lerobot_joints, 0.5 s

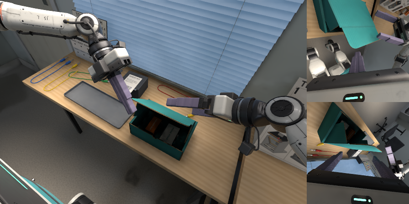R joints 76 58 -83 95 126 -51 -11, 517 -123 233, 15 79 -60, -57 56 60, 120. L joints 93 40 -99 96 -41 60 50, 408 8 252, -29 -70 -65, 29 -71 64, 0. Torso joints 346. Base. Camera 180 -182 634, 58 29 -76, 50 -86 4
{"right_j1.pos": 76.2, "right_j2.pos": 57.5, "right_j3.pos": -82.7, "right_j4.pos": 95.0, "right_j5.pos": 126.4, "right_j6.pos": -50.7, "right_j7.pos": -11.2, "right_grip.pos": 94, "left_j1.pos": 92.9, "left_j2.pos": 40.0, "left_j3.pos": -99.4, "left_j4.pos": 96.3, "left_j5.pos": -41.3, "left_j6.pos": 59.7, "left_j7.pos": 49.6, "left_grip.pos": 0, "t1.pos": 346.2, "forward.pos": 0.0, "left.pos": 0.0, "turn_left.pos": 0.0}

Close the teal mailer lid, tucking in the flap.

{"right_j1.pos": 69.0, "right_j2.pos": 35.6, "right_j3.pos": -80.0, "right_j4.pos": 64.4, "right_j5.pos": 131.6, "right_j6.pos": -58.6, "right_j7.pos": -24.0, "right_grip.pos": 94, "left_j1.pos": 78.6, "left_j2.pos": 35.6, "left_j3.pos": -92.6, "left_j4.pos": 82.2, "left_j5.pos": -17.4, "left_j6.pos": 62.8, "left_j7.pos": 55.1, "left_grip.pos": 0, "t1.pos": 345.6, "forward.pos": -0.1, "left.pos": 0.1, "turn_left.pos": 0.0}
